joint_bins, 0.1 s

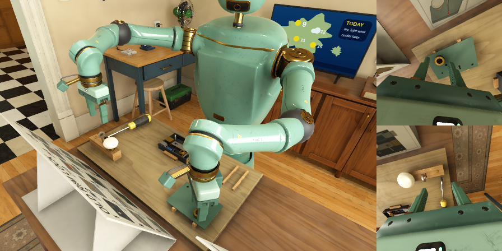R joints 113 32 -101 72 -114 106 6, 598 -225 128, 0 -1 -100, 0 -100 1, 60. L joints 86 24 -58 59 110 -128 -145, 632 239 69, 0 0 -100, -62 -78 0, 46. Torso joints 232. Base. Camera 938 426 551, -66 -50 -56, -62 78 4

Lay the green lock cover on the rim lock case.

128 128 128 128 128 128 128 139 125 129 129 130 126 131 128 89 128 128 128 128
